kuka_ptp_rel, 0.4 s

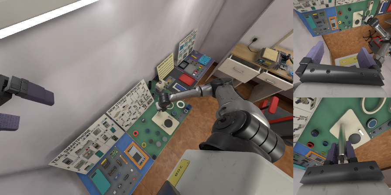R joints 10 61 -52 115 45 -72 -100, 309 -338 209, 0 0 -100, -51 -86 0, 24. L joints 106 31 -76 97 121 -100 58, 460 83 753, -16 -22 -96, -26 -93 26, 94. Torso joints 604. Base. Camera 203 -47 971, 31 -34 -89, -74 -68 0

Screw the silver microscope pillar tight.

R: PTP_REL {A1 -7.70, A2 -3.74, A3 10.81, A4 0.10, A5 -1.93, A6 -3.99, A7 43.14}
R: GRIP(10.3)
